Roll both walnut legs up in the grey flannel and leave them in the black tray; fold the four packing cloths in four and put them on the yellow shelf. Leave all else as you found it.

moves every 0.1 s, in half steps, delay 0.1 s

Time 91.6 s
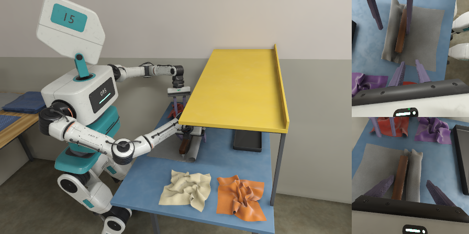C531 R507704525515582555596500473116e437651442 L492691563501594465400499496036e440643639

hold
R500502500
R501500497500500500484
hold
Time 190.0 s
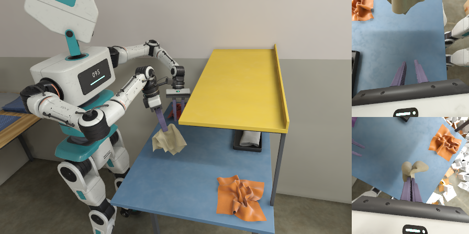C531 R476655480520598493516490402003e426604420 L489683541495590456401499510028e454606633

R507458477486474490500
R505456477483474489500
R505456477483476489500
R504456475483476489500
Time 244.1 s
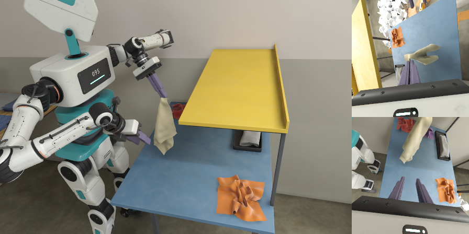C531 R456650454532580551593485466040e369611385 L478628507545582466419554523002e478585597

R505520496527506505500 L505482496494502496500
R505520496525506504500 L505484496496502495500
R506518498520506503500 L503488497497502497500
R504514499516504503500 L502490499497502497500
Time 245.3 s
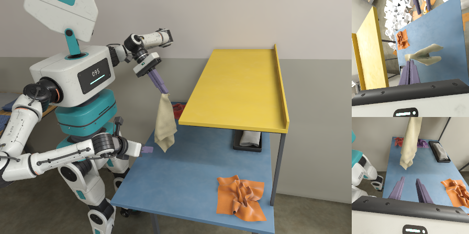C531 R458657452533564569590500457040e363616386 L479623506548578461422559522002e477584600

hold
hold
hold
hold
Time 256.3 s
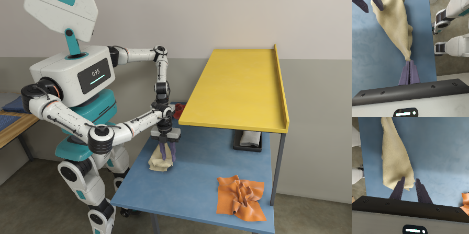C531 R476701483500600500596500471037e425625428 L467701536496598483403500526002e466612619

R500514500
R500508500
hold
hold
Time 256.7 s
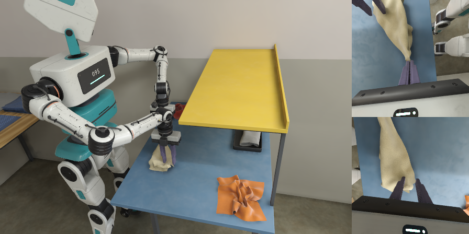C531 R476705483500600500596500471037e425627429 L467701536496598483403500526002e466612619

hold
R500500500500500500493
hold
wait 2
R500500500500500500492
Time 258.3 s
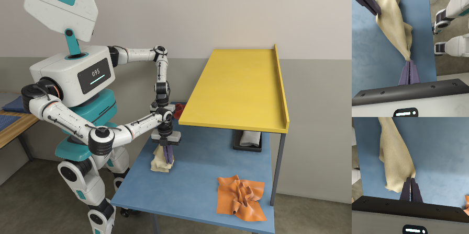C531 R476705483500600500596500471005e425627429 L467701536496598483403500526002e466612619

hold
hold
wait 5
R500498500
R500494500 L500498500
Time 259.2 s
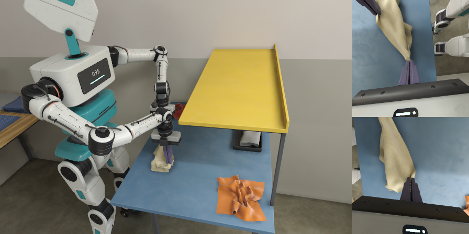C531 R476705483500600500596500471003e425627429 L467701536496598483403500526002e466612619

R500490500 L500494500
R498484501 L500488500502500499500
R496476499 L502482499506500498500
R491468499e502480489 L504476499509500497500
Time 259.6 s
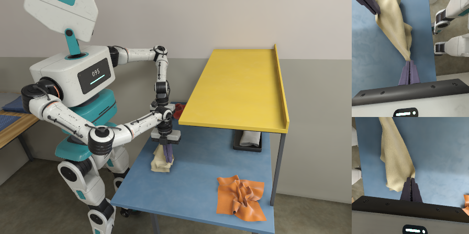C531 R476703483500600500596500471003e425626429 L467700536496599484403500526002e466612619

R485460499501498502500 L505468496514500497500
R478454499501496502500 L507462495516502497500
R477448500 L509456495516502497500
R475444500500498500500 L509452495516500497500
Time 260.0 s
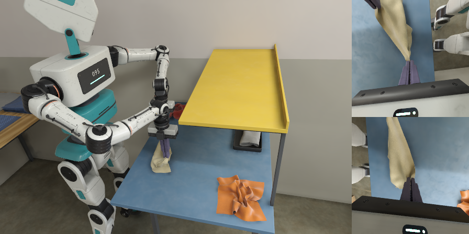C531 R473696483500600500596500472003e425622425 L468694536498600491403500526002e470610614

R473444501 L509450495
R473444501499498503500 L507448495504500499500e510474486
R471442502 L508446497502500499500e506470494
R469442502 L509444497e505470496
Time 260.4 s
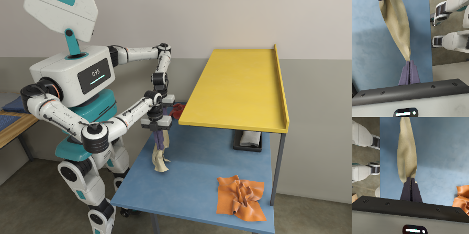C531 R467682483501600500596499473003e424617421 L470682534500600500404500527002e473605609

R471446502 L507444495
R475452502 L506450498
R480462503 L506460498
R485474501 L504472499
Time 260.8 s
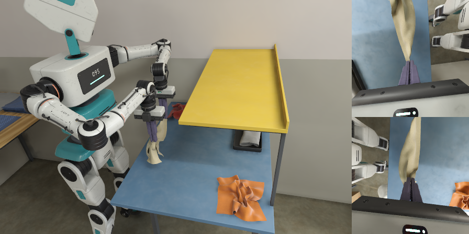C531 R461670484500600500596500473003e424612419 L472670534500600500404500527002e474600609

R494488500
R498496501 L502496499
hold
L500500500
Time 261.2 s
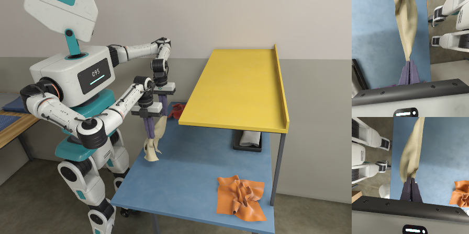C531 R459666484500600500596500473003e424611419 L472666534500600500404500526002e474598609

hold
hold
hold
hold
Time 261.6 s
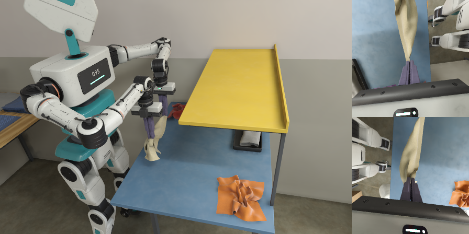C531 R459666484500600500596500473003e424611419 L472666533500600500404500526002e474598609

hold
hold
hold
hold
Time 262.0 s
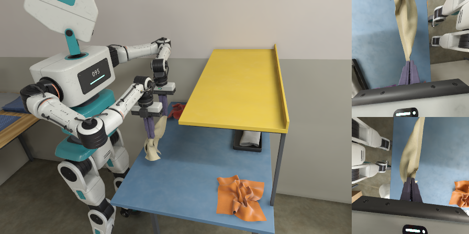C531 R459666484500600500596500473003e424611419 L472666533500600500404500526002e474598609

hold
hold
hold
hold
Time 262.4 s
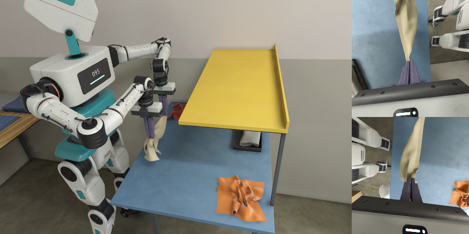C531 R459666484500600500596500473003e424611419 L472666534500600500404500526002e474598609

hold
hold
R499504498506500498500 L499494498
R499510498511500496500 L501486496498500501500
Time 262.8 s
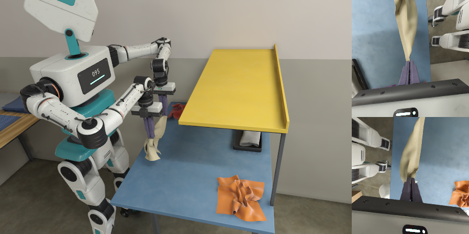C531 R459666484500600500596500473003e424611419 L472666534500600500404500526002e474598609

R501514497518500496500 L500478494496500501500
R501516497521500495500 L499474492496500501500
R502518499523500494500 L499470492496500501500
R503518501525500493500 L499466490496500501500
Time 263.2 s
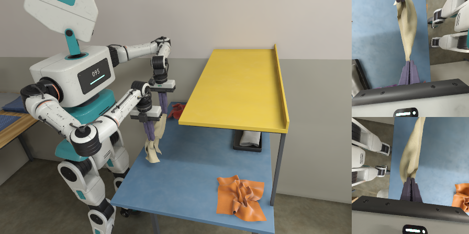C531 R459669483503599512596500473003e418615412 L472662532500600498404500526002e474597609

R504516505527500493500e453522463 L499464490494500502500
R502516506527500493500 L499466490
R503514508527500493500 L501466491496500501500
R505512509527500493500 L500466489494500502500
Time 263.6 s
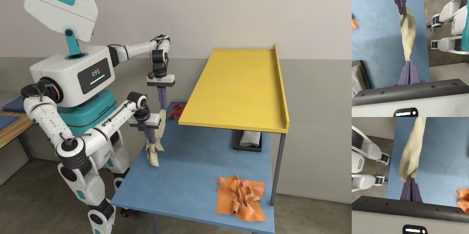C531 R460673484508595530596500473003e409620405 L472655530499600495404500526002e474594609

R507512513527500493500 L499466492494500502500
R506512517527500493500 L499466492496500501500
R507512521527500493500 L499464490496500501500
R509510525527500493500 L499466490497500503500
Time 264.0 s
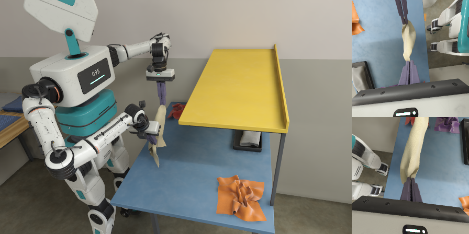C531 R461676487513586549596500473003e399627401 L472647528498600491404500527002e474592609

R509506526527500493500 L501466491494500502500
R509504526525500493500 L501466491494500502500
R510500528525500493500 L499466492496500501500
R510496528527500493500 L499464490496500501500e501480496
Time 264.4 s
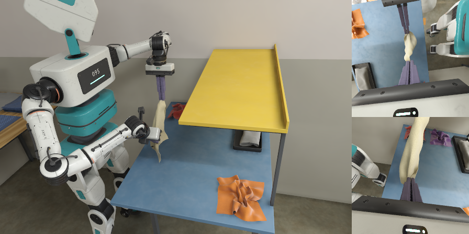C531 R463677493518574565596500474003e393633401 L472640526496599487404500527002e474589608

R511494530527500493500 L499464490494500502500
R509494533527500493500 L500466489
R511492537527500493500 L500466489496500501500
R511490537525502493500 L499464490494500502500
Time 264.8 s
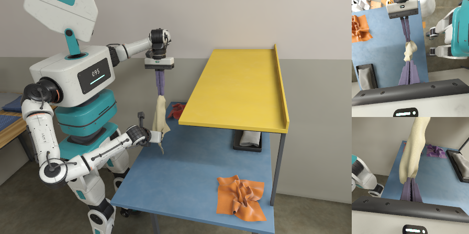C531 R465676499521558579597500474003e389639403 L472632524495599484404500527002e474586607

R512490534523502494500 L499466492
R509490533521500493500 L500470494496500501500
R509492525515500495500 L500478494
R506496517509500497500 L501484496496500499500
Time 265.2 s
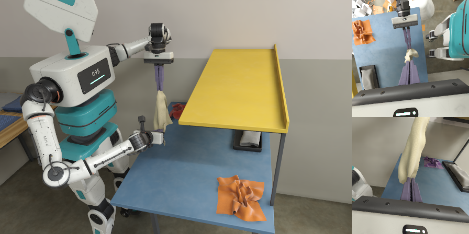C531 R468673507524542588596500473003e387646408 L472625522494598481404499527002e474584605

R503498509
hold
R500498500500500500500
hold
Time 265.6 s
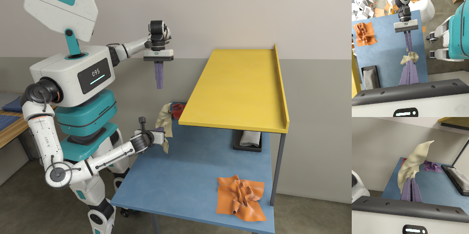C531 R468673509525537589596500473003e387648410 L472623522495598480404500527000e474583606

hold
R500500500 L500500500
hold
hold
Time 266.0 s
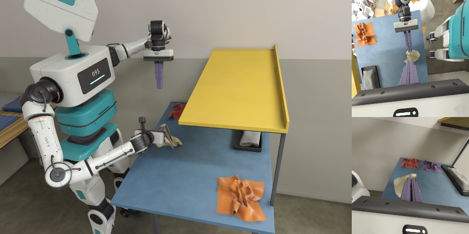C531 R468673509525537589596500473003e387648410 L472623521495598480404500527000e474583606

hold
hold
hold
hold
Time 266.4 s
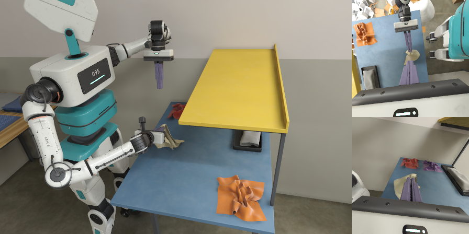C531 R468673509525537589596500473003e387648410 L472623521494598480404500527000e474583606

hold
hold
hold
hold
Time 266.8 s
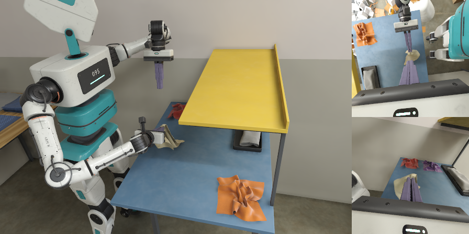C531 R468673509525537589596500473003e387648410 L472623521494598480404500527000e474583606

hold
hold
hold
hold
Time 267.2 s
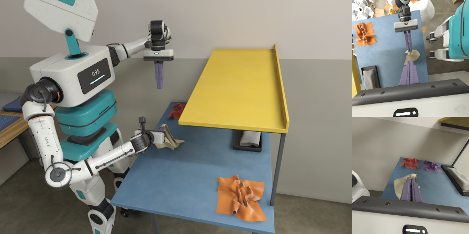C531 R469673509525537589596500473003e387648410 L472623521494598480404500527000e474583606

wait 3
L501502502500500500540
L509514507502506499540
L518532515504510499540
L529552522506516498540
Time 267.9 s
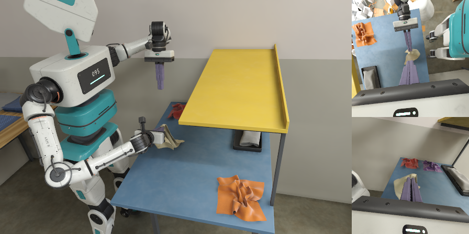C531 R468673509525537589596500473003e387648410 L472624522494598480404500528000e474584606

L535570526505522496528
L537580527507524495500
L535584528509526495500
L534584524509526495500
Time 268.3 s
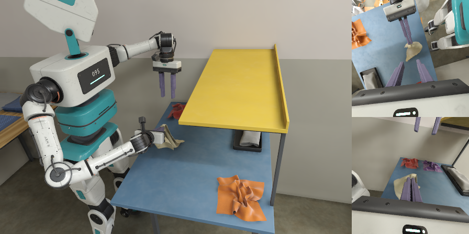C531 R469673509525537589596500473003e387648410 L479638527494599485409501542044e474591609

L530584519507526495500e498524505
L522582514507526495500
L518580509507524495500
L512580504506520494500
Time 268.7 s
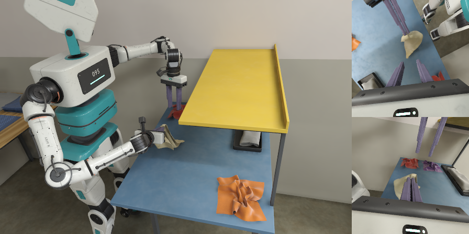C531 R469673509525537589596500473003e387648410 L486659532494600493421500562044e473597610

L508578499504516494500
L507576495502516495500
L507576495503514497500
L504576492503514497500
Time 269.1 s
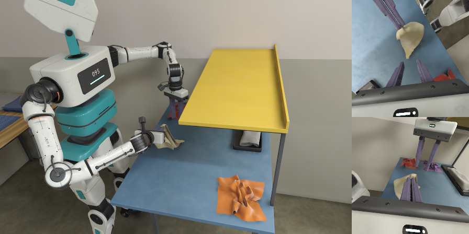C531 R468673509525537589596500473003e387648410 L488676532497600497430500571044e474604607

L502572489501514496500
L502566487501512496500e504520482
L500556487501510497500
L498542488501508497500
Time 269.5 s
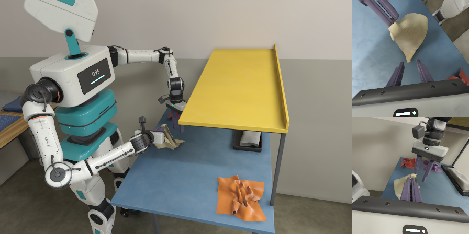C531 R469673509525537589596500473003e387648410 L488690530499600499437500577044e475610603

L497528491501506497500
L498514494
hold
hold
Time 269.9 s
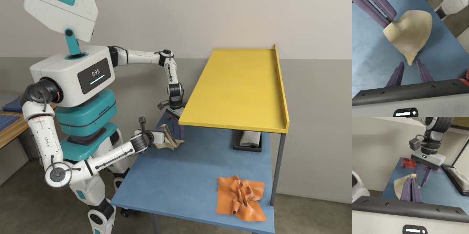C531 R468673509525537589596500473003e387648410 L488697528500600500440500580044e476613600

hold
L502506499
L502516499
L501524502
L501528502
